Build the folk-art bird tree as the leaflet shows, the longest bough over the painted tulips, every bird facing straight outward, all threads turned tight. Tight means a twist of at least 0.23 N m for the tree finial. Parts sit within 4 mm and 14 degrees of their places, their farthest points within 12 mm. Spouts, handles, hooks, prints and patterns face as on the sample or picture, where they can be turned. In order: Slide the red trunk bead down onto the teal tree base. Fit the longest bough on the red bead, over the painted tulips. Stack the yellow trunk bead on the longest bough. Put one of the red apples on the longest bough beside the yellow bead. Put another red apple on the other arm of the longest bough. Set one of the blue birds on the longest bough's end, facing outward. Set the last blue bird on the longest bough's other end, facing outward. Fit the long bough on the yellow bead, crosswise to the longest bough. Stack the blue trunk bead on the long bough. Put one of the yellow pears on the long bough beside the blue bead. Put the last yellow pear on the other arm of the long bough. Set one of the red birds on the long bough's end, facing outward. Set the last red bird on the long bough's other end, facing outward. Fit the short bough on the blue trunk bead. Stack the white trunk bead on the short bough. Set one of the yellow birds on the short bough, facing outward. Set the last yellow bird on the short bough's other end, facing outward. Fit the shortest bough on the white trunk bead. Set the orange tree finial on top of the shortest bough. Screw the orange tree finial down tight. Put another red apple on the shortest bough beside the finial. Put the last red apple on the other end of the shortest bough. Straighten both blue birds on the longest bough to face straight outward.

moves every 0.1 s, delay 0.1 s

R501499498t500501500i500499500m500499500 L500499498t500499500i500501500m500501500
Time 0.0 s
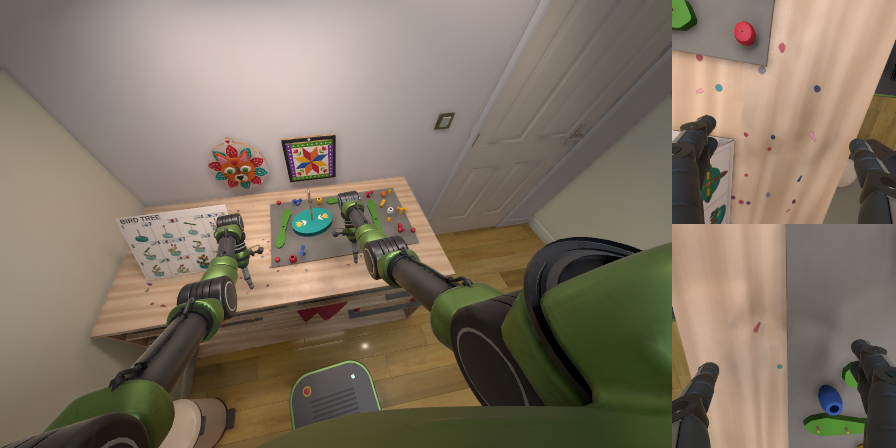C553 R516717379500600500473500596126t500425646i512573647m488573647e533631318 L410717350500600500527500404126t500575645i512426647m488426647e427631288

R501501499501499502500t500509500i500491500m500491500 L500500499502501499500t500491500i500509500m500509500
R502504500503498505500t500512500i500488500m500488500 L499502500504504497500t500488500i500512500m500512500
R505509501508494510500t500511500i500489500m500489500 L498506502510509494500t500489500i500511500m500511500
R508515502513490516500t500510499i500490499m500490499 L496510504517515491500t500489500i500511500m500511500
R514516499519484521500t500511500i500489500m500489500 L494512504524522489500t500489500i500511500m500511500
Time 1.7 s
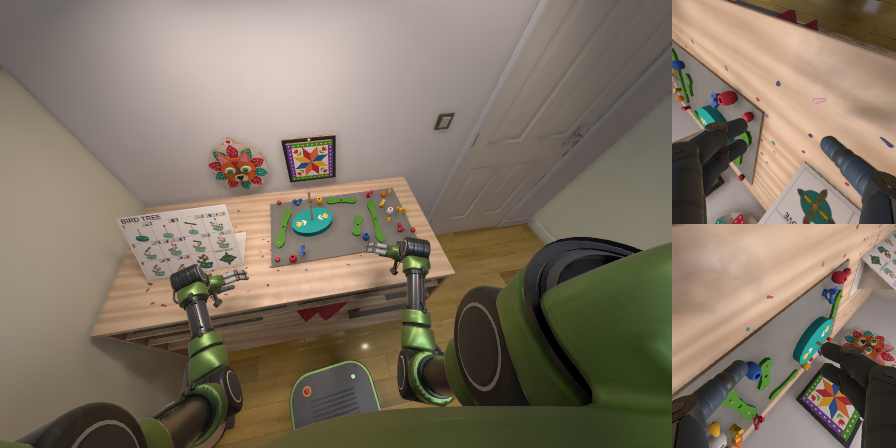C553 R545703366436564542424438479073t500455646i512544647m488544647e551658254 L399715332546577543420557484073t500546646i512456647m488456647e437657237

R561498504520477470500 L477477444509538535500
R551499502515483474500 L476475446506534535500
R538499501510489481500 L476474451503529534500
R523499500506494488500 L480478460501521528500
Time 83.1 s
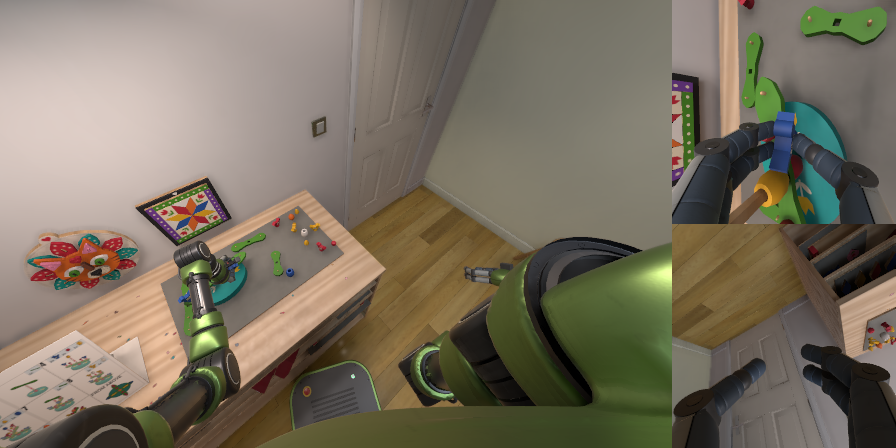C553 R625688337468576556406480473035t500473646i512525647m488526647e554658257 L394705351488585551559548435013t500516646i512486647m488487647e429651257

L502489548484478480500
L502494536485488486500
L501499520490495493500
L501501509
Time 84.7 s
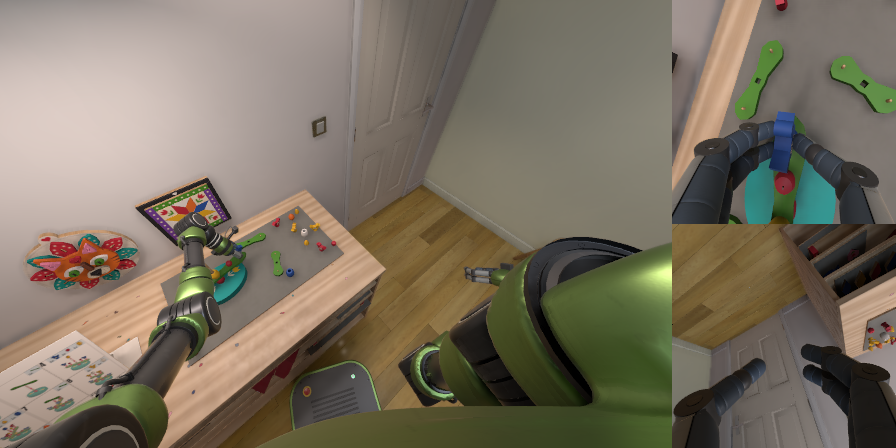C553 R625688337468576556406480473035t500473646i512525647m488526647e554658257 L395706366502593535579521442013t500516646i512486647m488486647e418636279

L500507499
L501507498
L500505499
L500504499
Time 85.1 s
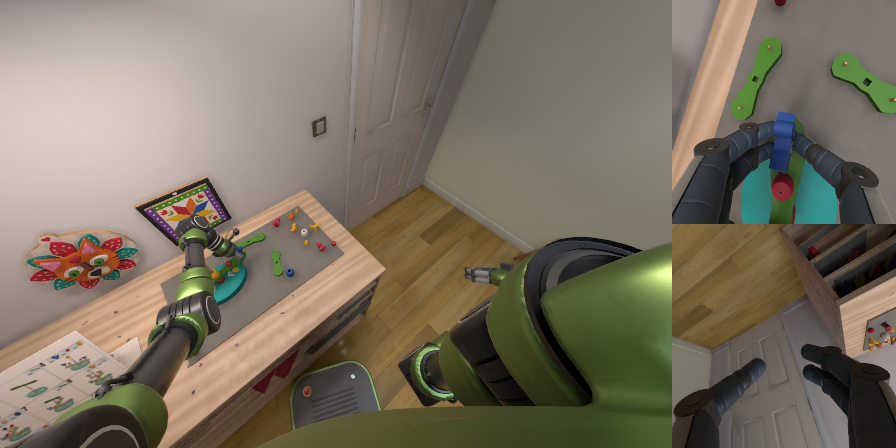C553 R625688337468576556406480473035t500473646i512525647m488526647e554658257 L394709365502593536579521442013t500516646i512486647m488486647e417635280

L501502498
L502501497
hold
hold
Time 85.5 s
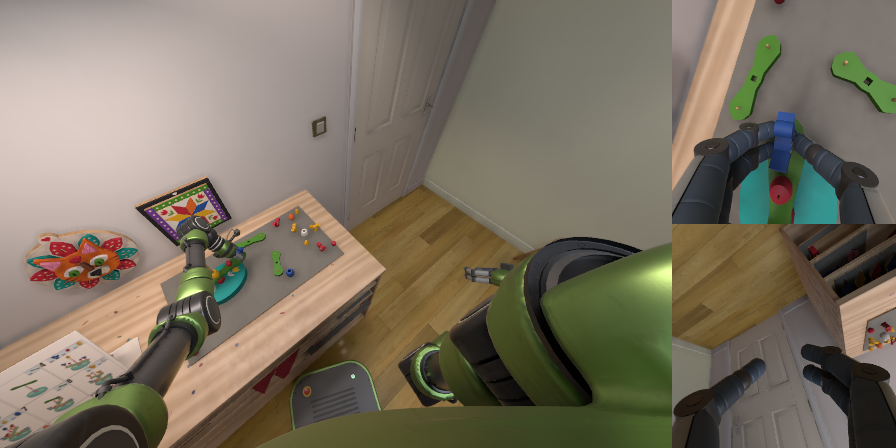C553 R625688337468576556406480473035t500473646i512525647m488526647e554658257 L395709365502593536579521442013t500516646i512486647m488486647e417636279

hold
hold
Lt500495498i500503499m500504499
L500498499t500498500i500501500m500501500
Lt500501500i500499500m500499500
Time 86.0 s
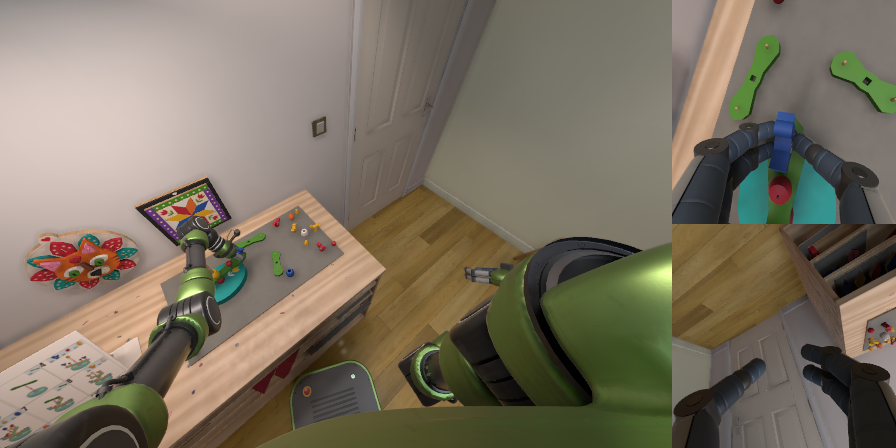C553 R625688337468576556406480473035t500473646i512525647m488526647e554658257 L395709365502593535579521442013t500516646i512485647m488486648e418636279

L500497498t500502500i500498500m500498500
L500496498t500503500i500497500m500496500
L500493498501500501500t500504500i500496500m500495500
L501483497504500502500t500507499i500493499m500492499
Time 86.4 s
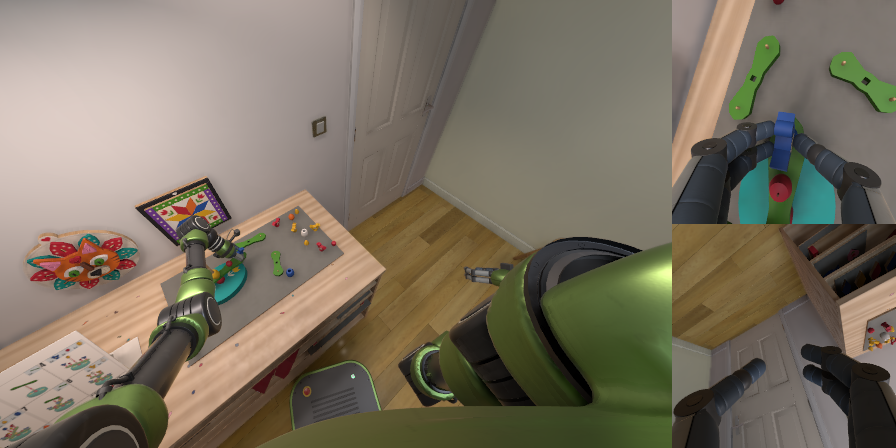C553 R625688337468576556406480473035t500473646i512525647m488526647e554658257 L395708365501593536579521442021t500520646i512482647m488482648e418636279

L504476491508501504500
L511479473512505509500i500496500
L518489452516511515500t500501500
L514502436513520521500
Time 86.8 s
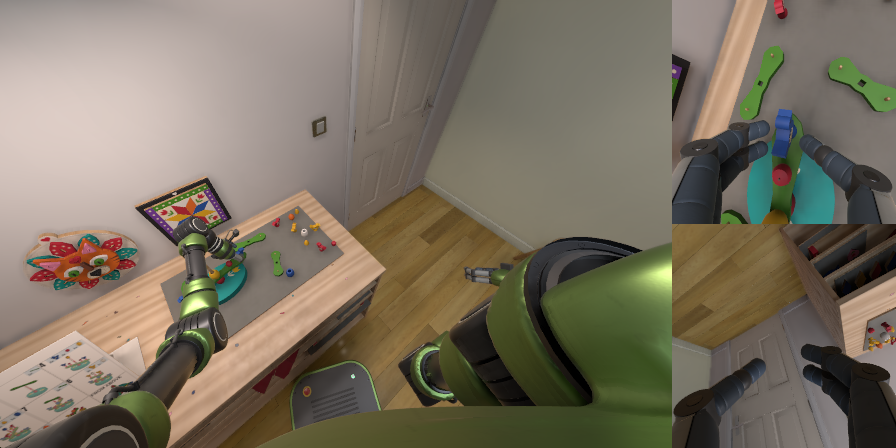C553 R625688336468576556406480473035t500473646i512525647m488526647e554658256 L398702359496589546574534442031t500524645i512477647m488477647e425646265

L500511430508530526500t500502500i500498500m500498500
L485516434499537529500t500510500i500490500m500490500
L475519441492540529500t500511500i500489500m500489500
L471519449486542527500t500509500
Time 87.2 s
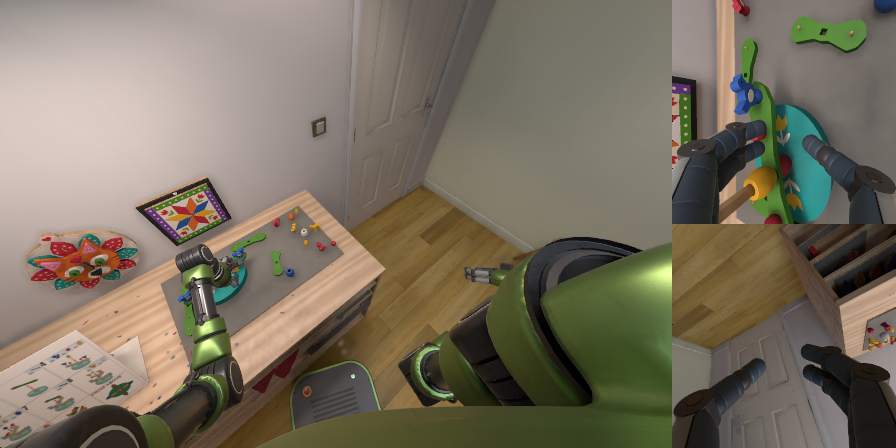C553 R625688337467576556406480473035t500473646i512525647m488526647e554658258 L394707337488585552529553420048t500533645i512468647m488468647e434655246

L470518453481543524500
L471516456478544520500i500498500
L471515457475543516500
L472515457473543511500
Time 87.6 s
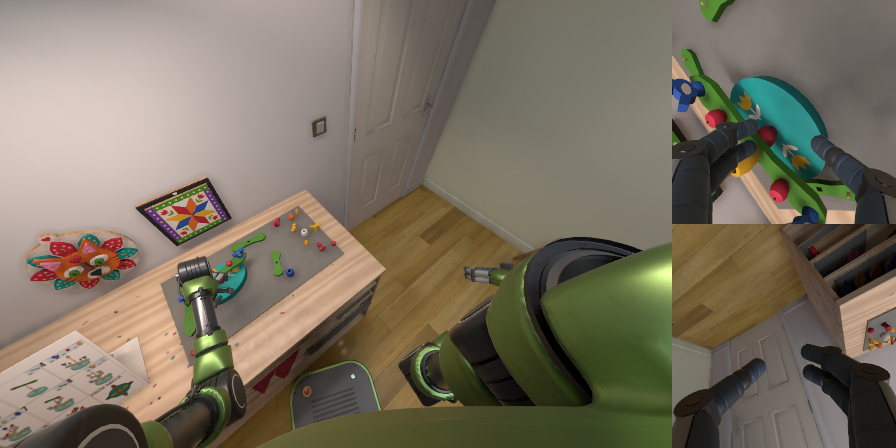C553 R625688337468576556406480473035t500473646i512525647m488526647e554658257 L386712323490592539482537409053t500536645i512466647m488465647e436656241

L471515458472544507500
L466516457473545504500
L460518456475546502500
L449518462480543501500
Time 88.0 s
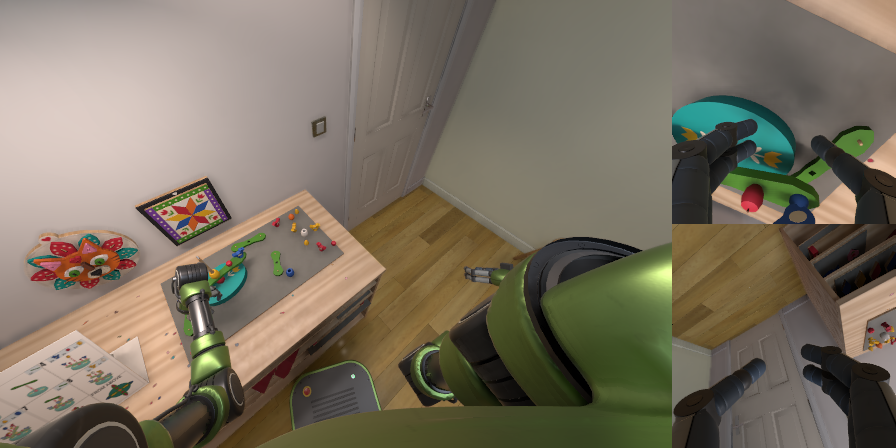C553 R625688337468576556406480473035t500473646i512525647m488526647e554658257 L376717309498599513437509423053t500536645i512466647m488465647e434656242

L440518472486537501500
L443517485492527501500
L455516494496516501500
L472514499498508501500
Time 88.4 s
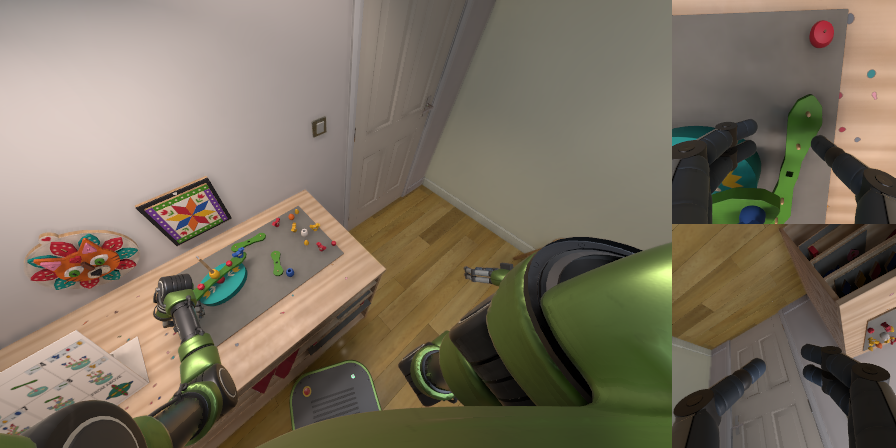C553 R625688337468576556406480473035t500473646i512525647m488526647e554658257 L359723302500600501414500449053t500536645i512466647m488465647e428654245

L486511500
L494506500
hold
hold
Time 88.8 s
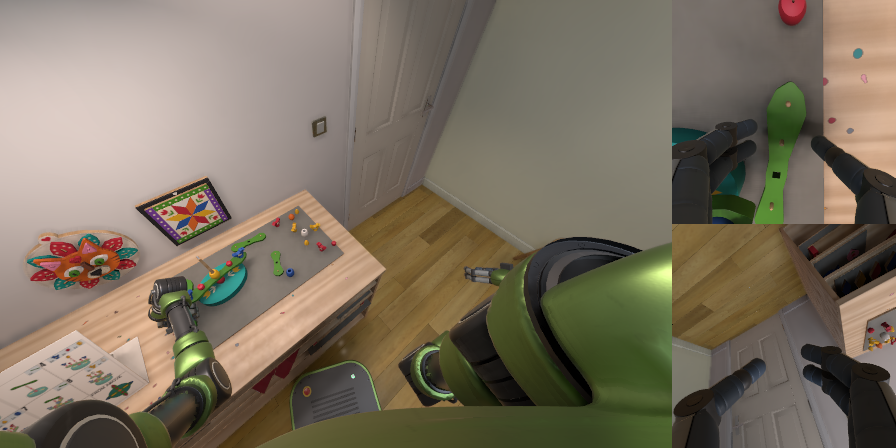C553 R625688337468576556406480473035t500473646i512525647m488526647e554658257 L355726302500600500412500452053t500536645i512466647m488465647e426654246

hold
hold
L500504500
L500509500501499499500
L500514500
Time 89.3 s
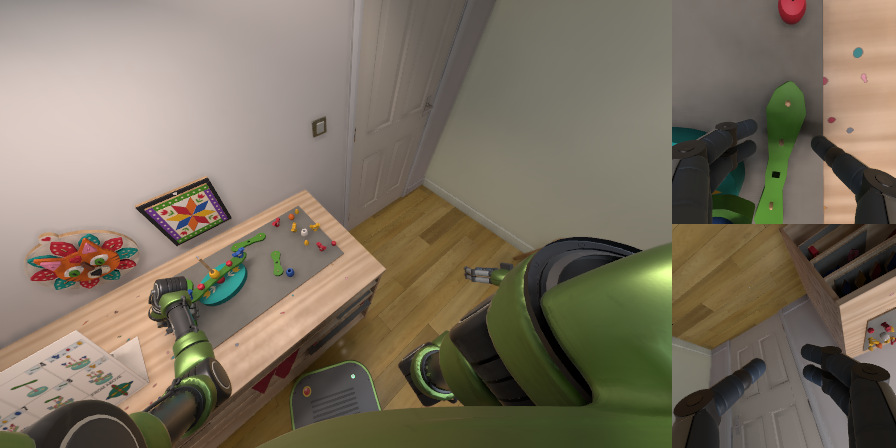C553 R625688337468576556406480473035t500473646i512525647m488526647e554658257 L355727302499600500413499452053t500536645i512466647m488465647e426653247

L500517500
L500516499
L501514499t500496500i500504500m500504500
Lt500495500i500505500m500505500
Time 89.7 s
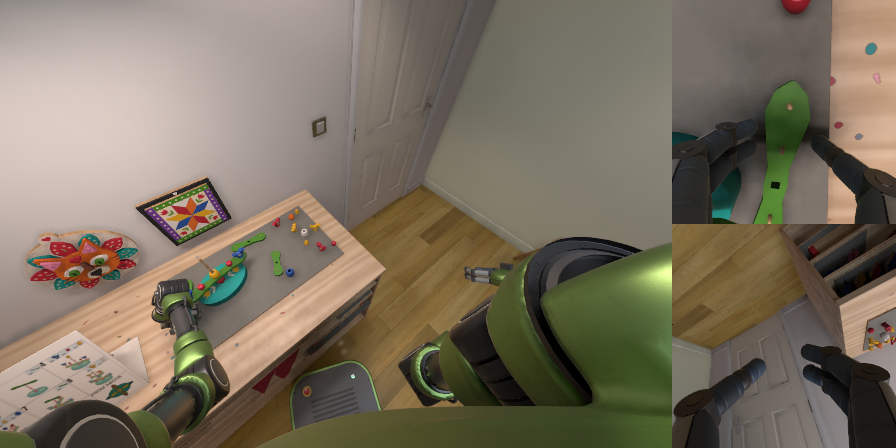C553 R625688337468576556406480473035t500473646i512525647m488526647e554658257 L355732302500600500413501451053t500536645i512466647m488465647e425653248

Lt500495500i500505500m500505500
Lt500495500i500505500m500505500
L500500499t500495500i500506500m500505500
Lt500495500m500506500
